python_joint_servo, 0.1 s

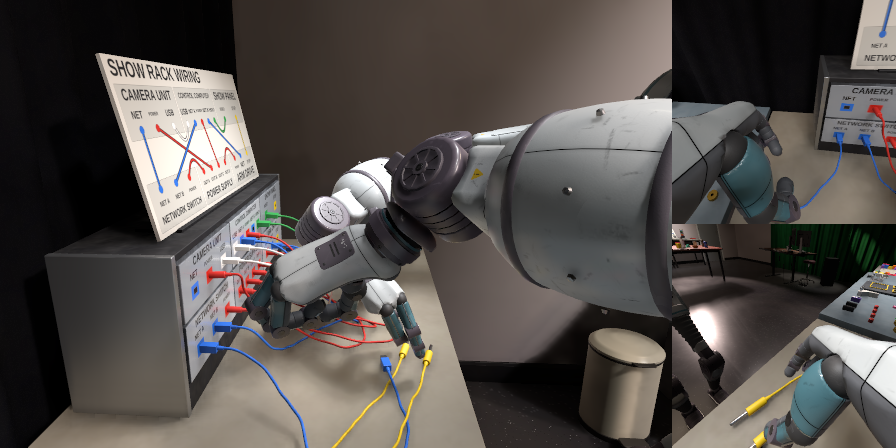R joints 107 26 -94 80 127 -81 -55, 635 9 864, -43 -16 -89, -36 93 1, 47, tips 22 12 153, 22 104 155, 9 55 92. L joints 121 64 -97 115 51 -55 99, 779 240 1000, 20 -43 -88, -91 -42 0, 21, tips 24 -29 133, 25 -87 135, 9 -54 92. Torso joints 421. Base. Camera 691 763 1275, 9 -96 -26, -100 -9 -1
right.servo_j([1.874, 0.456, -1.635, 1.395, 2.224, -1.416, -0.962])
right.gripper.move(0.047)
right.move_thumb(0.022, 0.012, 0.153)
right.move_index(0.022, 0.104, 0.155)
right.move_middle(0.009, 0.055, 0.092)
left.servo_j([2.111, 1.112, -1.702, 2.008, 0.899, -0.961, 1.735])
left.gripper.move(0.021)
left.move_thumb(0.024, -0.029, 0.133)
left.move_index(0.025, -0.087, 0.135)
left.move_middle(0.009, -0.054, 0.092)
torso.move(0.421)
base.move(0.000, 0.000, 0.000)

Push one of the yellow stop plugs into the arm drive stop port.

right.servo_j([1.889, 0.394, -1.661, 1.358, 2.212, -1.529, -1.101])
left.servo_j([2.110, 1.112, -1.702, 2.008, 0.898, -0.960, 1.735])
left.gripper.move(0.022)
left.move_thumb(0.025, -0.030, 0.133)
left.move_index(0.025, -0.088, 0.135)
